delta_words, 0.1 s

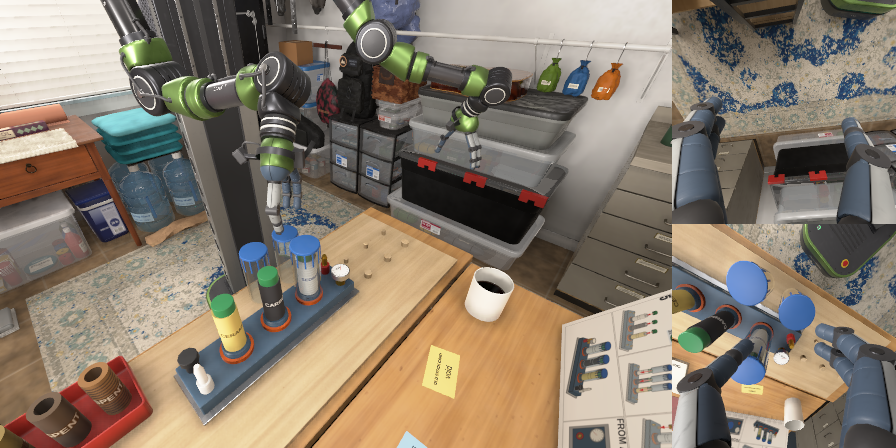R -102 336 500, 0 100 0, 16 0 99, 68, tips 0 -43 146, 12 42 147, -12 42 147. L 388 413 941, 0 100 0, -55 0 84, 126, tips 0 75 145, 12 -74 147, -12 -74 147. Base. Camera 1383, 0 59 81, 100 1 0

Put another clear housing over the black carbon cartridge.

R left 11 down 24 away 19 tipaway 0 open 1t500500500i500500500m500500500 L right 0 B500500500
